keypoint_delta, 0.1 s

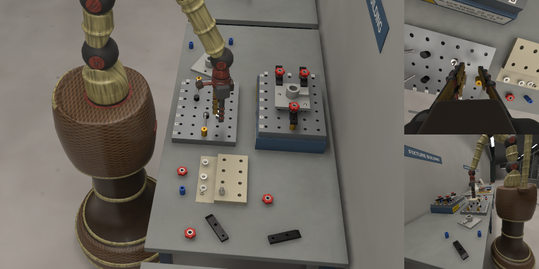R 65 1313 1290, 0 100 1, 20 1 -98, 35. Base. Camera 1427, 0 74 67, 100 0 0

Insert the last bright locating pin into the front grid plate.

R500495439499499498501499499 B500500500
